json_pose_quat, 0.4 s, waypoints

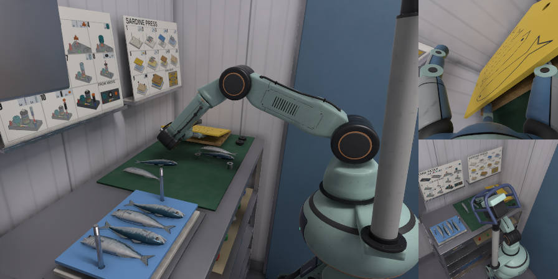R 608 -273 994, 9 -99 -9, -6 9 -99, 142, tips 0 -82 147, 71 42 146, -71 40 147. Base. Camera 123 815 1381, 31 -88 -36, -94 -35 4
{"arm": {"position": [0.608, -0.273, 0.994], "rotation": [0.015, -0.053, 0.737, -0.674], "gripper": 0.142, "thumb": [0.000, -0.082, 0.147], "index": [0.071, 0.042, 0.146], "middle": [-0.071, 0.040, 0.147]}, "base": [0.000, 0.000, 0.000]}

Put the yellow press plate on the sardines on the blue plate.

{"arm": {"position": [0.606, -0.278, 0.998], "rotation": [0.011, -0.010, 0.736, -0.677], "index": [0.071, 0.040, 0.147]}}
